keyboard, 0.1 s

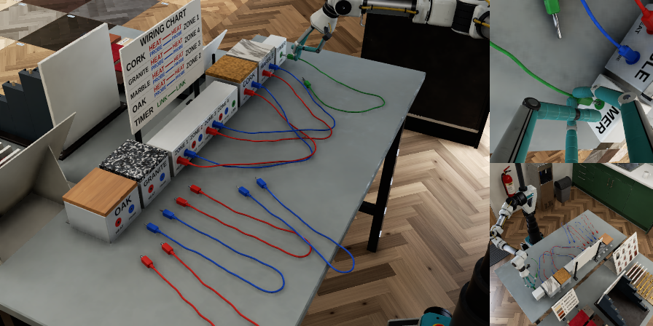R 182 893 1691, -41 89 20, -80 -46 40, 24, tips 0 37 173, 6 5 199, -8 5 199. Base. Camera 936, 0 62 78, 100 0 0

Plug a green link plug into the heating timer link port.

> a5 w3
